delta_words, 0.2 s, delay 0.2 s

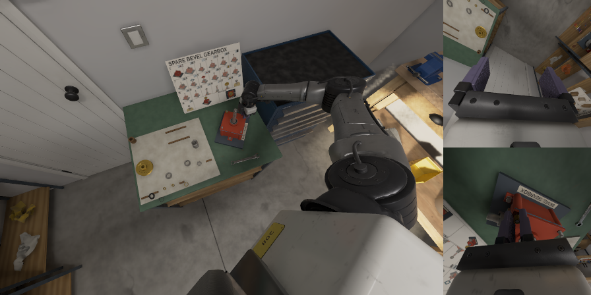R 133 695 479, 1 100 0, 36 0 -93, 12. L -510 195 -105, 0 100 0, -71 0 -71, 94. Base. Head -45 68. Camera 1627, 0 93 37, 100 0 0

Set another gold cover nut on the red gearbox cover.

R left 1 down 3 near 1 cw 12 open 15 L right 0 B500500500
